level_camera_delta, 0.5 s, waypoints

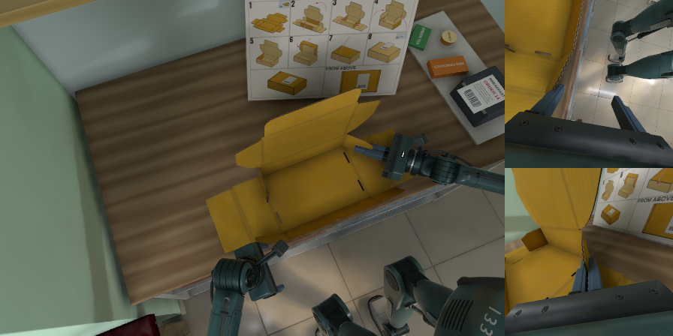R 287 942 390, -91 20 37, 38 2 92, 2. L 46 930 81, 38 91 15, 36 1 -93, 88. Base. Camera 1793, 0 94 33, 100 0 0

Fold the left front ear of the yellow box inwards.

R500502500499500499498 L514500583500500500494 B500500500
